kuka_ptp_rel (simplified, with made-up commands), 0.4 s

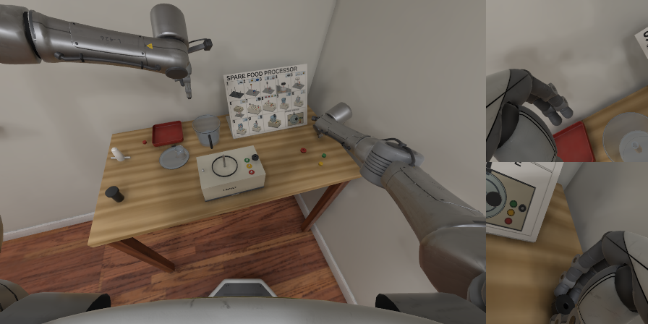R joints 55 32 -61 36 44 -39 48, 850 -402 16, 1 -1 -100, 95 -30 1, 19, tips 16 32 134, 25 66 135, 7 68 135, -11 44 67. L joints 97 55 -97 104 63 -73 99, 742 196 332, 0 0 -100, -92 -39 0, 71, tips 11 -7 134, 26 -94 136, 7 -95 135, -11 -43 71. Torso joints 835. Base. Head 0 52. Camera 133 0 686, 62 0 -79, 0 -100 0

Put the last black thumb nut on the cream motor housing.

R: PTP_REL {A1 -1.36, A2 2.67, A3 0.87, A4 7.29, A5 -2.90, A6 -3.31, A7 3.24}
R: GRIP(3.9)
R: SET_ring({ring_x 0.0, ring_y 1.0, ring_z -2.7})
L: PTP_REL {A1 0.04, A2 0.09, A3 0.01, A4 0.21, A5 -0.04, A6 -0.07, A7 0.11}
L: GRIP(70.8)
